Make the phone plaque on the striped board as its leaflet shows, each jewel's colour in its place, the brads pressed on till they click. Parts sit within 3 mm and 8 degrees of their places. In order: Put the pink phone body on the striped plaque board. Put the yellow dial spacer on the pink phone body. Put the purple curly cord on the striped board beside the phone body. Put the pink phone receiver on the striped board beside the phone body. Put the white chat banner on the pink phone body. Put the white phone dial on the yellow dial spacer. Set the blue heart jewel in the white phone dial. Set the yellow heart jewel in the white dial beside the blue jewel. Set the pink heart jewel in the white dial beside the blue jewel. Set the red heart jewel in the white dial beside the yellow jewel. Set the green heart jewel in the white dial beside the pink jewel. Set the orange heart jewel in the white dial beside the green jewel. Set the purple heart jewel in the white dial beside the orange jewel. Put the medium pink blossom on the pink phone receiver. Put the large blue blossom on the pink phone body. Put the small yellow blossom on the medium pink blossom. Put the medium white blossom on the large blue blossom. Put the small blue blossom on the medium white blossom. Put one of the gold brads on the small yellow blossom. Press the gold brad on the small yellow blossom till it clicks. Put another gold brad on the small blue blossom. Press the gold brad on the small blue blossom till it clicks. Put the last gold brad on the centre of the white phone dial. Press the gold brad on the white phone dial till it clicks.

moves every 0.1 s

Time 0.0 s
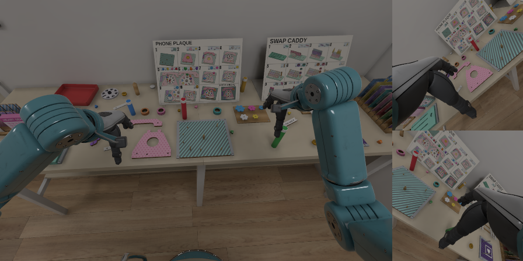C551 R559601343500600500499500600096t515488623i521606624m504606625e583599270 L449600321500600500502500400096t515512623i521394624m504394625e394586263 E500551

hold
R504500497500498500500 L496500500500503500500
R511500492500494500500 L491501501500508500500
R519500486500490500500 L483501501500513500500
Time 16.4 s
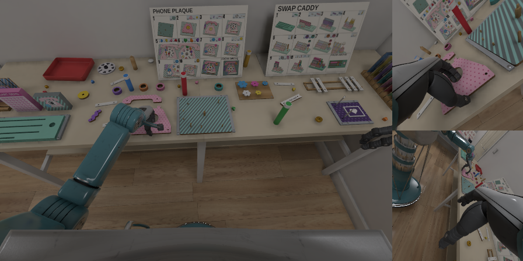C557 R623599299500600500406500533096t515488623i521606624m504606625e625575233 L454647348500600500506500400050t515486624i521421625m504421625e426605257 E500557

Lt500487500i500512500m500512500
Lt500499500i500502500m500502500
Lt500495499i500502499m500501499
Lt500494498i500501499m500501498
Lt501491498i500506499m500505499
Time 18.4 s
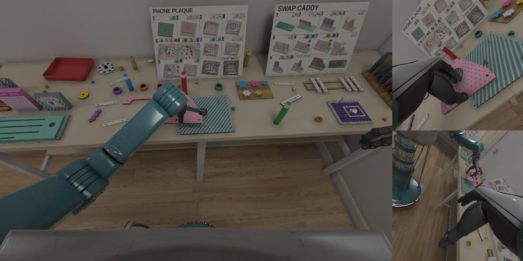C557 R623599299500600500406500533096t515488623i521606624m504606625e625575233 L489631351499600499506499400036t514478624i520429625m505426626e437597275 E500557

L558500504e541486516
L549504503e530482518
L535509502e518484515
L522512501e511489510
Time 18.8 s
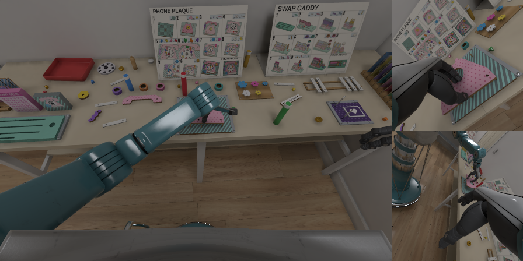C557 R623600299500600500406500533096t515488623i521606624m504606625e625575233 L508633352499600499505499400036t514478624i520429625m505426626e451590282 E500557

L510509501
hold
hold
hold
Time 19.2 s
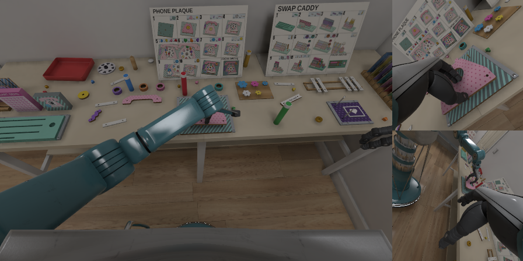C557 R623599299500600500406500533096t515488623i521606624m504606625e625576233 L509635353500600499505499400036t514478624i520430625m505426626e452589283 E500557

hold
L500502500501498499500
L500504500501497498500e497499501
L500505500501498498500e496498503
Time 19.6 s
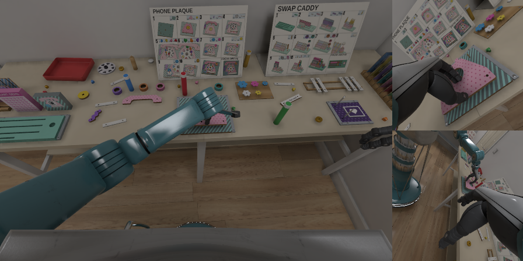C557 R623600299500600500406500533096t515488623i521606624m504606625e625576233 L509636353501600500508500400036t514478624i520430625m505426626e452589283 E500557

L499505501e497497504
L500505500e498497504
L500503500e498497504
L500502500e498497504
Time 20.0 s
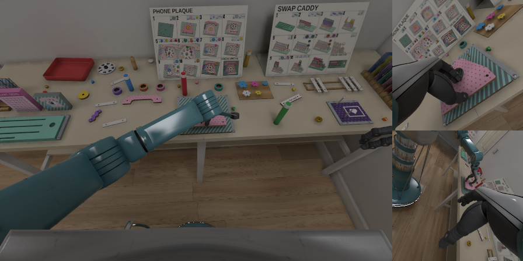C557 R623600299500600500406500533096t515488623i521606624m504606625e625576233 L509638353502600501508501400036t514478624i520430625m505426626e450588285 E500557

L500503500e498497504
L500504500e499497504
L500505500e499497503
L500504500e499497503
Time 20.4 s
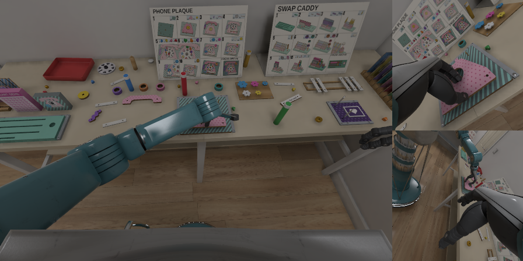C557 R623600299500600500406500533096t515488623i521606624m504606625e625576233 L509640353502600501508501400036t514478624i520430625m505426626e450587286 E500557

L500504500e499497504
L500503500e499497504
L500503500e499497503
L500503500e499497503
